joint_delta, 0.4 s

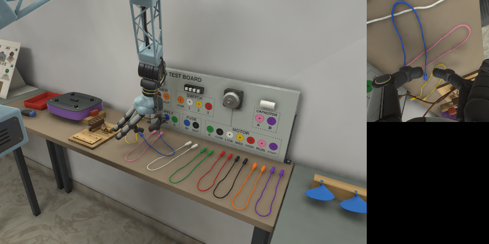R joints 34 57 24 104 -27 25 -132, 688 -125 65, 4 15 -99, -73 68 8, 20, tips 0 -23 158, 30 125 157, 0 21 160, -30 122 160. Torso joints 645. Camera -171 -590 601, 84 29 -45, 34 -94 2

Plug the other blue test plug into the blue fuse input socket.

R511545524468444531399490t500503499i500498502m500495498r500501499
